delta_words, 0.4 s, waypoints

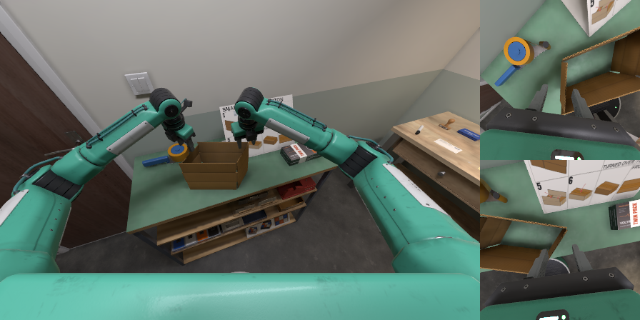R 27 446 489, 0 97 23, 95 -7 31, 50. L -220 451 483, 1 98 18, 84 9 -53, 49. Base. Head 0 48. Camera 689, 0 75 67, 100 0 0

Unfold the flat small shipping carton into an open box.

R left 12 down 9 near 8 tipnear 4 cw 34 tipleft 7 L right 3 down 8 near 2 tipnear 3 ccw 10 tipright 1 B500500500
